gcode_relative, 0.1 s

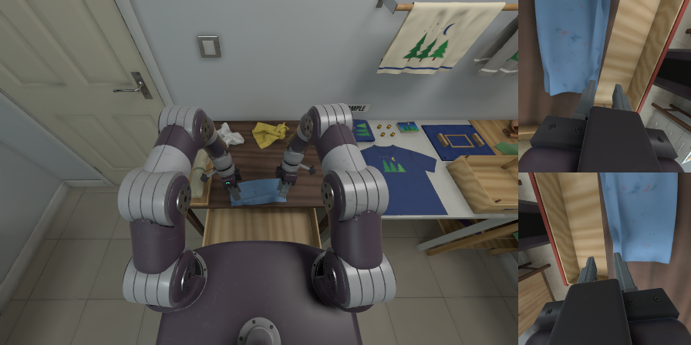R 409 -94 866, -35 18 -92, 94 8 -34, 32. L 395 93 866, -30 -24 -92, -94 -9 33, 32. Base. Head 0 57. Camera 13 0 1631, 54 0 -84, 0 -100 0

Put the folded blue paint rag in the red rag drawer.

G4 P0
